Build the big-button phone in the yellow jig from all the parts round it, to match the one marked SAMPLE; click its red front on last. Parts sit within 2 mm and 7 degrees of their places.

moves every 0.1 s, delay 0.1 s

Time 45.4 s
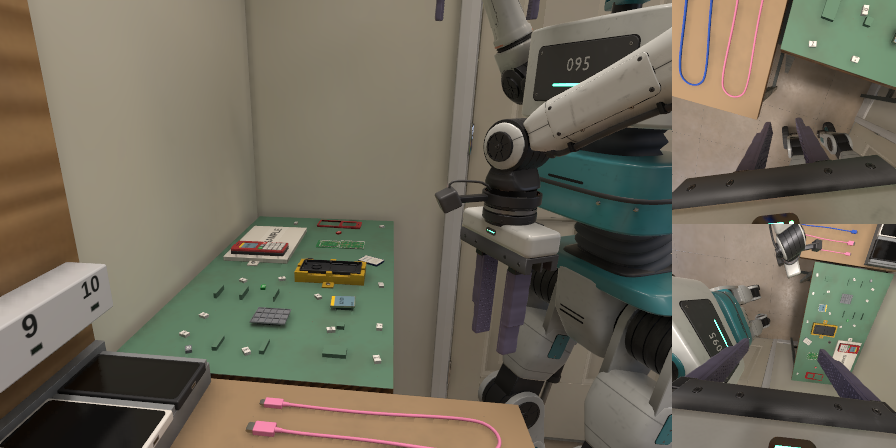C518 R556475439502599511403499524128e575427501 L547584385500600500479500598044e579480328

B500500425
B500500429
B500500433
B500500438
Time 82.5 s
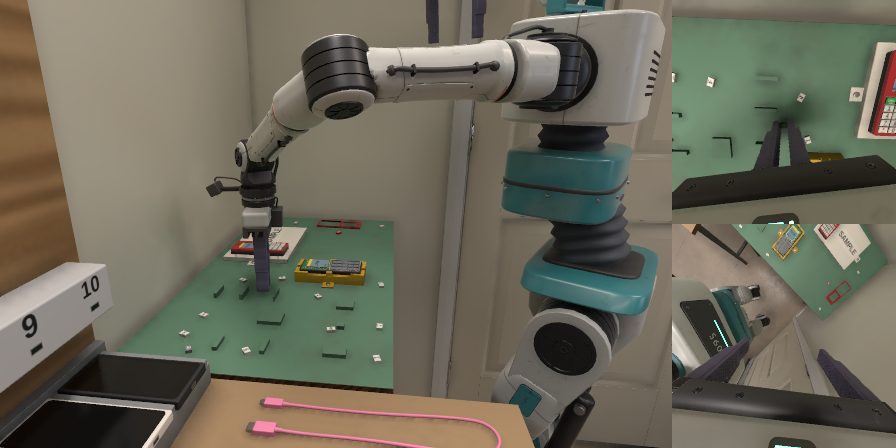C518 R566475506510599506454499589128e625427533 L462598446500600500496500600014e499498390

L501492500
L504483501500501500500
L515478505500503500500
L528479509500504500500
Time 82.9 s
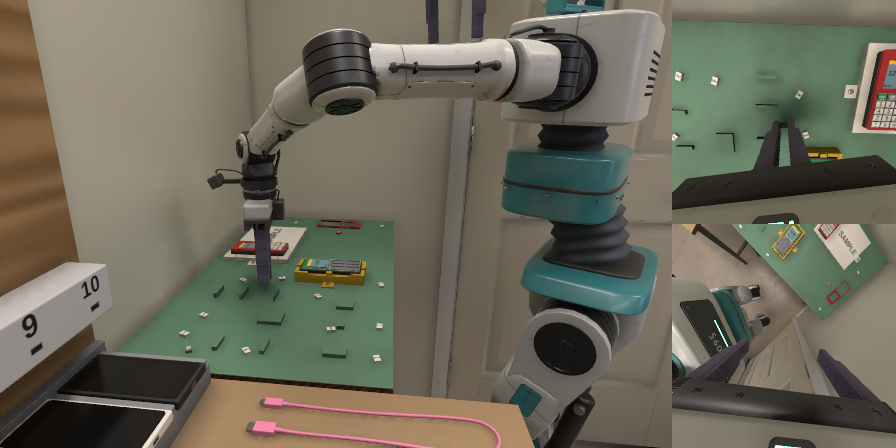C518 R566475506510599506454499589128e625427533 L465591447500600500498500600014e500495387

L540484513499506500500
L549491515499507500500
L551498516500507499500e500495501
L549503515500507499500
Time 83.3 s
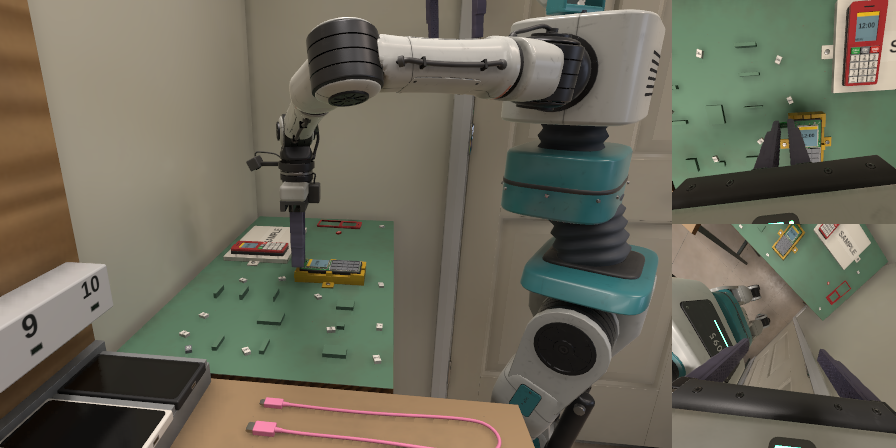C518 R566475506510599506454499589128e625427533 L488587454499600500509500600014e501493385

L538505512500506499500
L525505507500504499500
L512503503
hold
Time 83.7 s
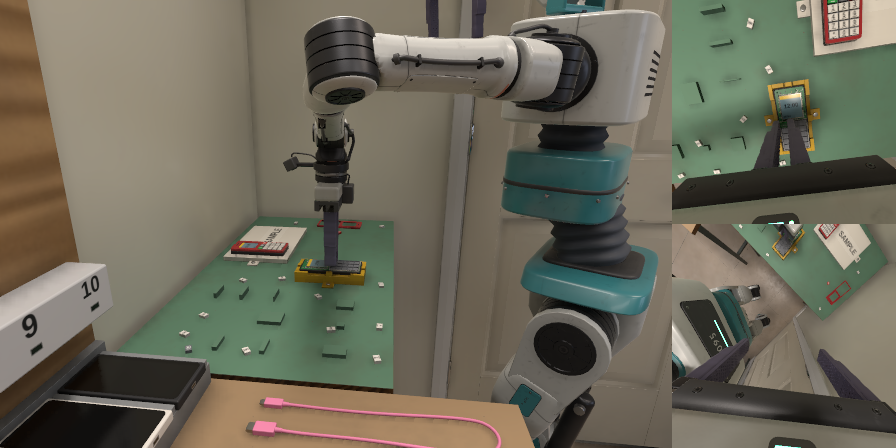C518 R566475506510599506454499589128e625427533 L497588457500600500514500599014e500493387

hold
hold
hold
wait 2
L501504500500499500500
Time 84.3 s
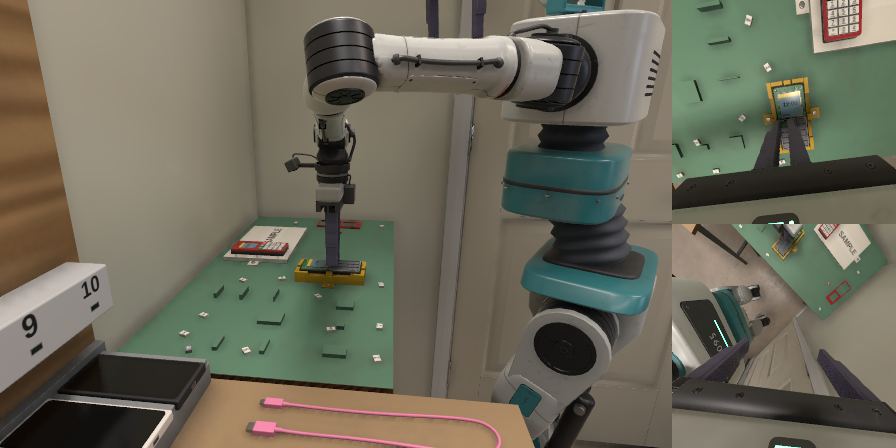C518 R566475506510599506454499589128e625427533 L497589457500600500514500599014e500493387

L502506500500498500500
L501505500
L500503501500499500505
hold
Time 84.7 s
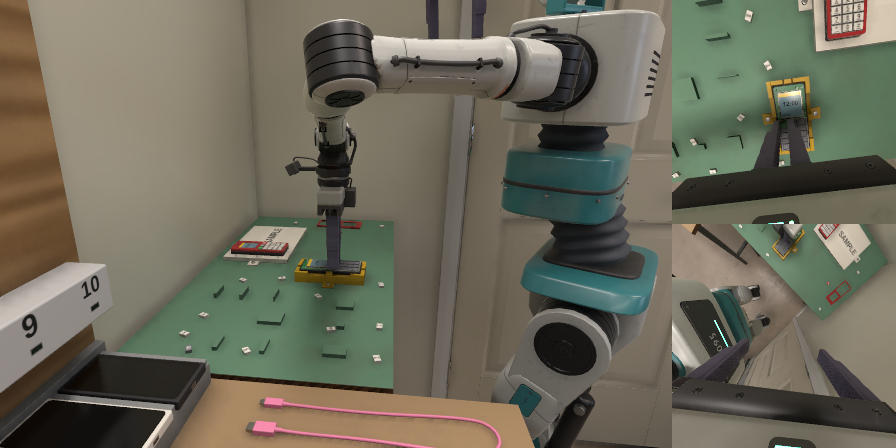C518 R566475506510599506454499589128e625427533 L498591457500600500512500599014e500494388

L500501500
hold
hold
hold
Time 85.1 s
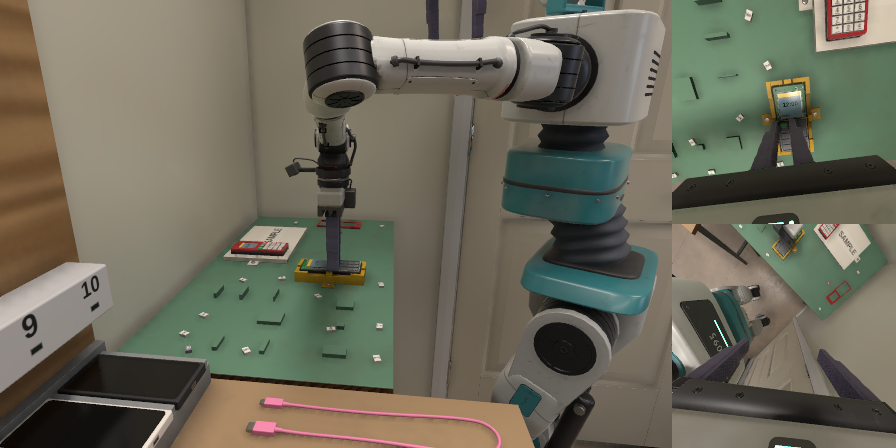C518 R566475506510599506454499589128e625427533 L498591457500600500512500599019e500494388

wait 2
L499496499500500500504
L497491497500498500500
L487490492500493500500
L476493484500486500500
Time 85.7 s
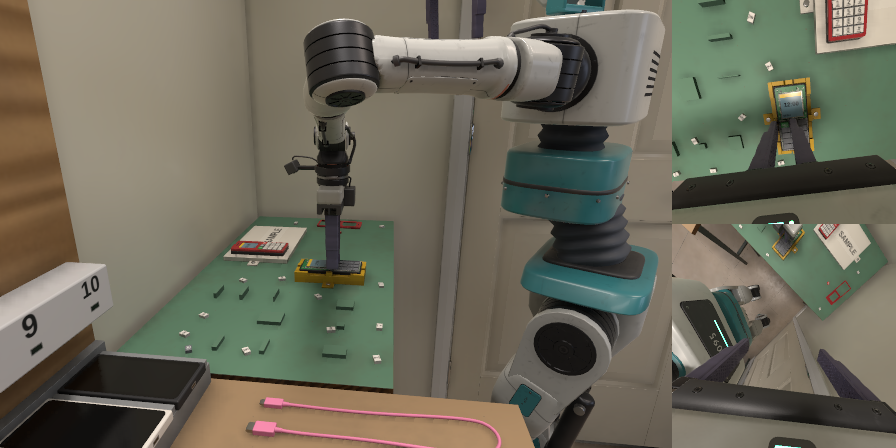C518 R566475506510599506454499589128e625427533 L497588456500600500509500600023e501493385

L462496475500478500500
L451499467500471500500
L445500462500467500500e507498487
L442501461500466500500
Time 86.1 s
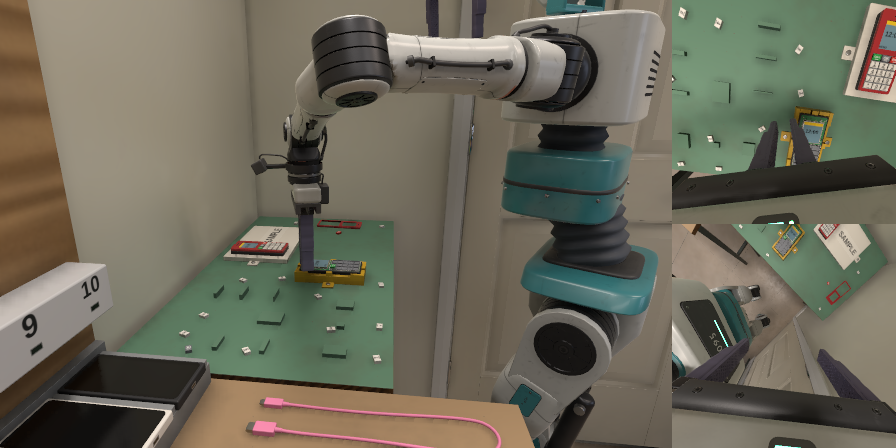C518 R566475506510599506454499589128e625427533 L478587444501600500472500596023e504493378

L441503461499466501500
L443508461499466501500
L447511465500469501500
L454514470500474501500
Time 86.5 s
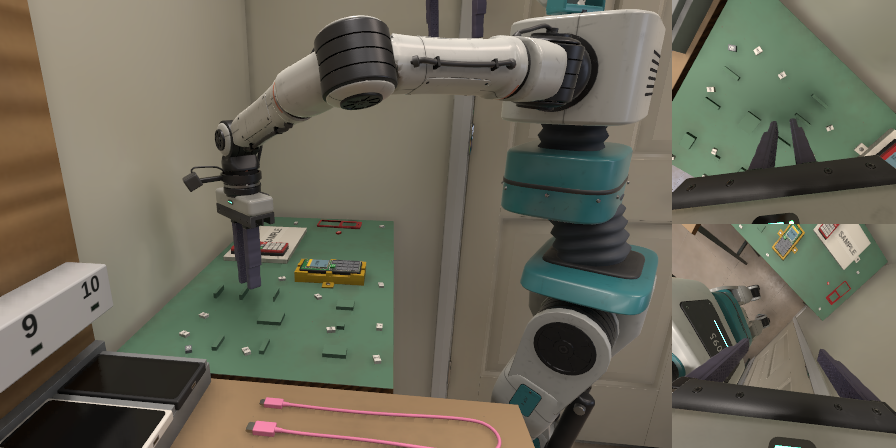C518 R566475506510599506454499589128e625427533 L450590425501600500424501565023e503496380

L467513478499481501500
L480510488499488501500
L491505495
hold
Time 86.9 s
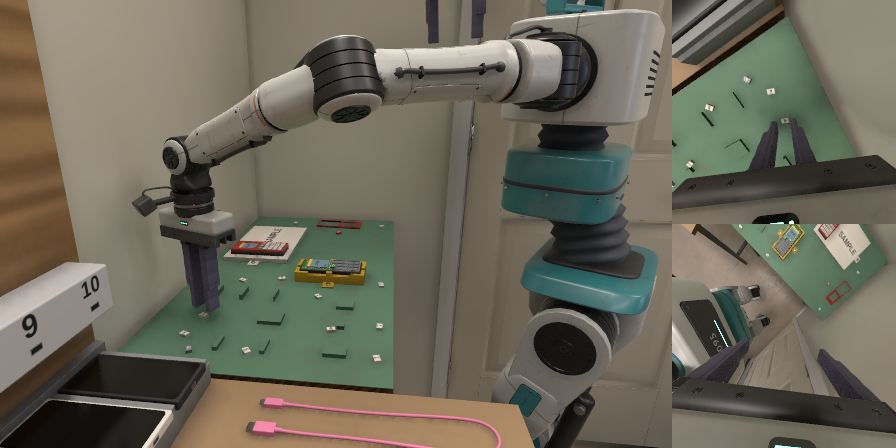C518 R566475506510599506454499589128e625427533 L439594418501600500412501548023e501499386

L499500500500500501500
hold
L500501500
L500506500
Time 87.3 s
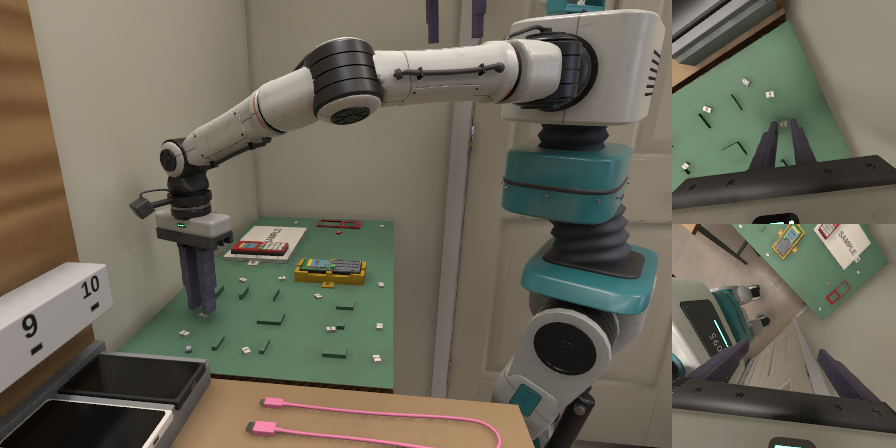C518 R566475506510599506454499589128e625427533 L439594418500600500412500548023e501499386

L500510499500499500500
L500508500
L500504500500500500489
L500502501500501500500
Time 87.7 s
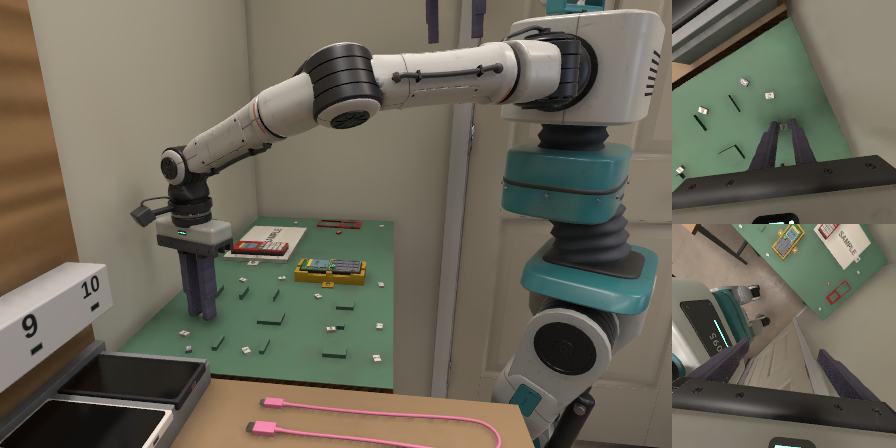C518 R566475506510599506454499589128e625427533 L439597418500600500412500547023e501500387

hold
L500500500500501500500
hold
hold
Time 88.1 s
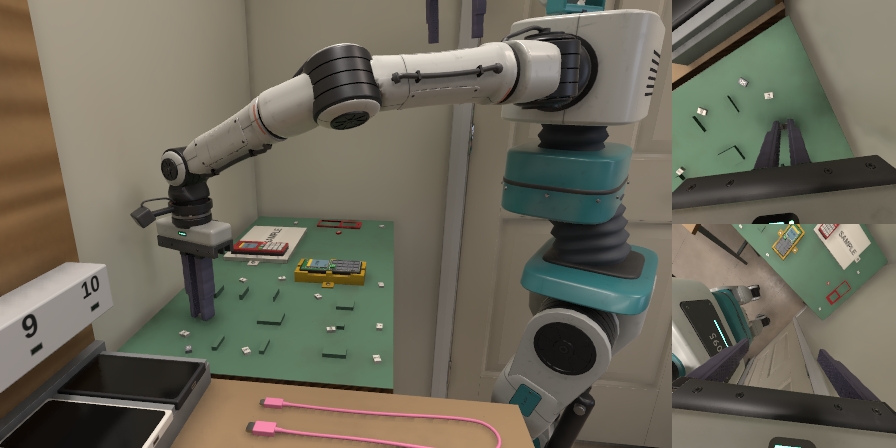C518 R566475506510599506454499589128e625427533 L439598418500600500412500548014e501501387

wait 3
L501492500
L502484501500498500500
L509479506500492500500
L519478512500484500500
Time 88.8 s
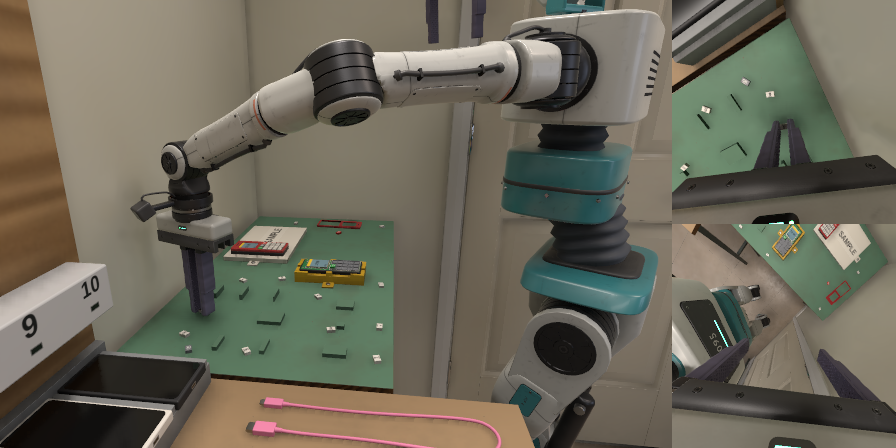C518 R566475506510599506454499589128e625427533 L440593419500600500411500545014e502498384

Re500500500 L531484518500473500500e507486483
L541491524500464500500
L546495528500460499500
L548498529500458499500
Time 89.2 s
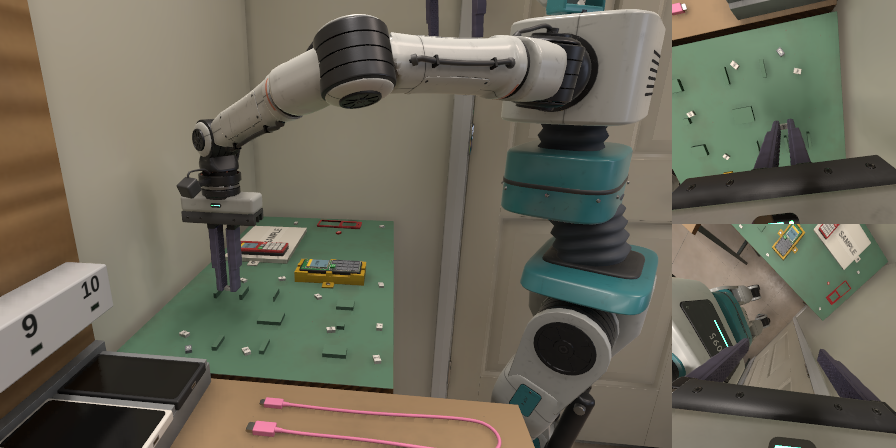C518 R566475506510599506454499589128e625427533 L455587428499600500400499502014e505493376

L548500529500457499500
L548500530500457499500
L548500530500457500500
L548501529500458500500e495497510
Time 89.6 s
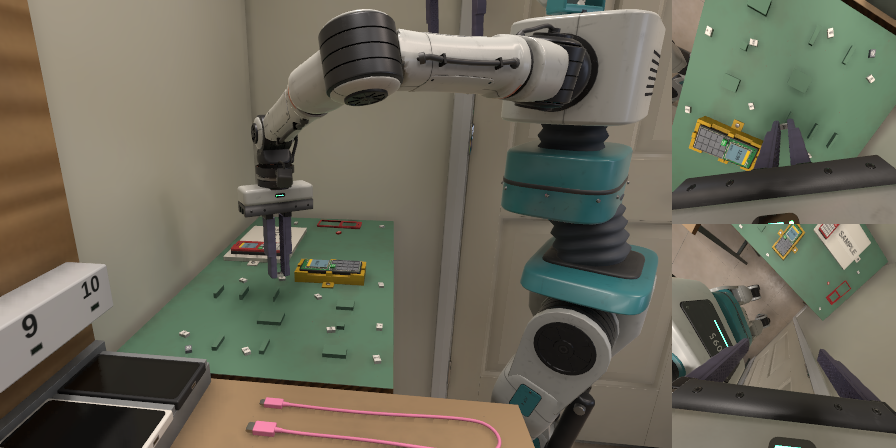C518 R566475506510599506454499589128e625427533 L477586441499600499419499441014e505493377

L548501528501458499500e493496515
L544501527501460499500
L538503523500466499500
L528505517500475499500
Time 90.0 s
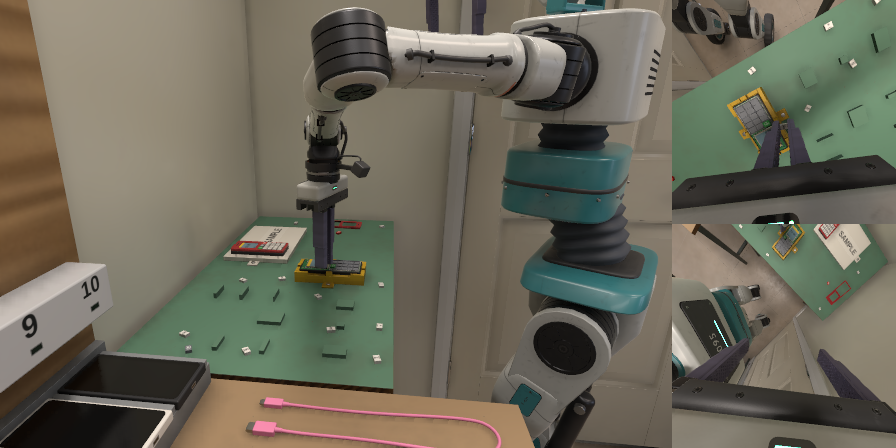C518 R566475506510599506454499589128e625427533 L497587453500600500467499405014e501492384

L516505509501486500500
L506504504501494500500
L502502501
hold
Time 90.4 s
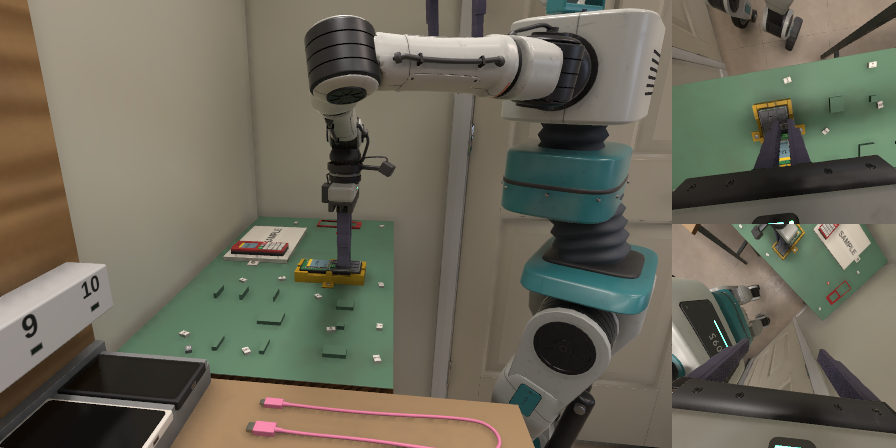C518 R566475506510599506454499589128e625427533 L503589456500600500486500401014e500493387

hold
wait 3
L500503500500501500500
L500506501
L500505501500501500500
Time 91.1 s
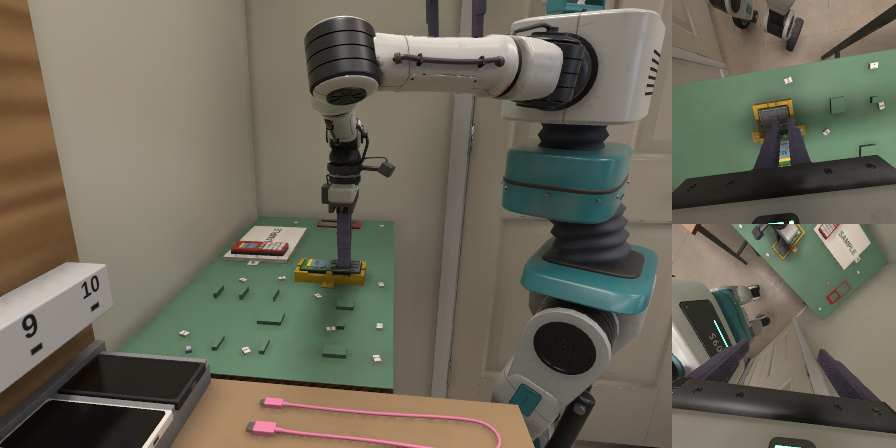C518 R566475506510599506454499589128e625427533 L503590456500600500485500401014e500494387

L500503500500501500505
hold
L500501500
hold
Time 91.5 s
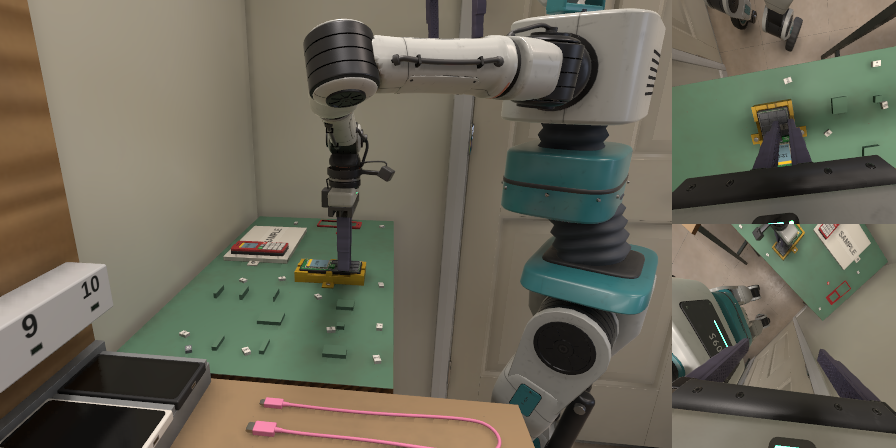C518 R566475506510599506454499589128e625427533 L503591456500600500484500401019e500494387

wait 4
L500495500500500500504
L501491498
L502491488500498500500
L504493475500497500500
